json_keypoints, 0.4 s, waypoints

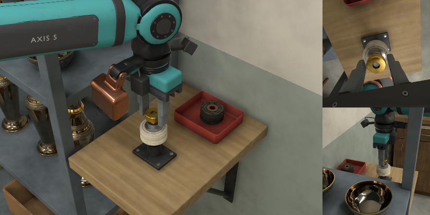R 638 -182 118, 0 0 -100, 3 -100 0, 41. Camera 161 -681 708, 54 54 -64, 70 -71 -1
{"arm": {"points": [637.8, -182.3, 238.3, 636.9, -151.3, 118.4, 638.6, -212.6, 118.2]}}

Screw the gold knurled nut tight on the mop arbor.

{"arm": {"points": [637.3, -182.1, 237.9, 612.1, -165.1, 117.9, 663.3, -198.9, 118.0]}}
